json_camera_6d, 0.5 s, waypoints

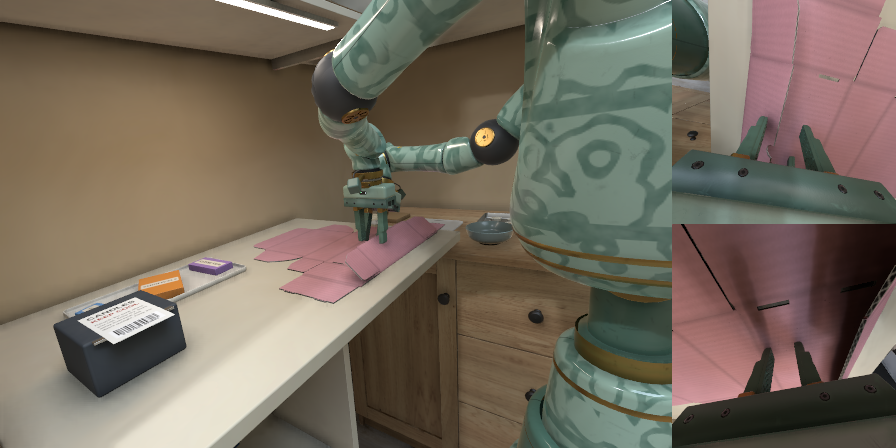R 95 34 910, -15 98 -9, 81 7 -59, 29. L 84 29 809, 10 96 25, -79 -7 60, 46. Base. Camera 1145, -10 -96 -25
{"right": {"position": [0.095, 0.034, 0.910], "rotation": [0.571, 0.161, 0.805, 0.807, 0.072, -0.586], "gripper": 0.029}, "left": {"position": [0.084, 0.029, 0.809], "rotation": [-0.600, 0.256, -0.758, -0.794, -0.071, 0.604], "gripper": 0.046}, "base": [0.000, 0.000, 0.000]}

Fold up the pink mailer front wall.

{"right": {"position": [0.098, 0.046, 0.911], "rotation": [0.572, 0.158, 0.805, 0.808, 0.060, -0.586], "gripper": 0.030}, "left": {"position": [0.090, -0.001, 0.760], "rotation": [-0.598, 0.255, -0.760, -0.797, -0.083, 0.598], "gripper": 0.044}, "base": [0.000, -0.001, -0.001]}
